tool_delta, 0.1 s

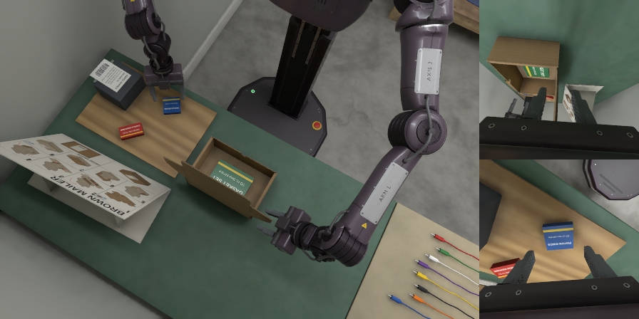R -197 1095 560, 2 97 -26, 100 0 9, 80. L 105 1017 144, -61 71 36, -51 0 -86, 40. Base. Camera 1974, 3 95 30, 100 -3 0

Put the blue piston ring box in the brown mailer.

R507502530500500500497 L500500500 B500500500
